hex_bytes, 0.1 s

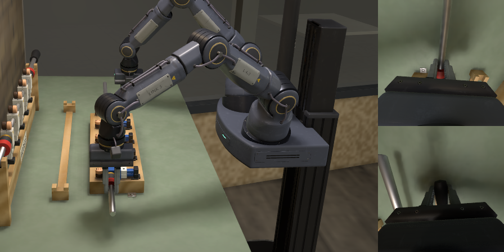R -201 756 2118, -3 98 21, 99 0 16, 33. L -162 720 1297, 0 100 0, -99 0 -16, 15. Base. Camera 779, 2 38 93, 100 -6 0

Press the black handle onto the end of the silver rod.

84F7E5794800800800FFF800800800800800800FFF800800800
